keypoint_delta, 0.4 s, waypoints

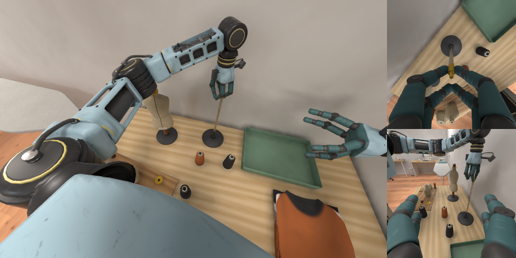R 339 306 205, -89 22 40, 41 -3 91, 112, tips 19 -66 131, 19 66 131, -19 66 131, -19 -66 131. L 109 364 436, 0 100 0, 46 0 -89, 6, tips 19 11 130, 19 -12 131, -19 -4 129, -19 7 130. Base. Head 29 54. Camera 730, 0 81 58, 100 0 0

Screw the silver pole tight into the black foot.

R500500500500500500500500500 L500500516479499504518499495t500485493i500523488m500519489r500481490 B500500500 E500500
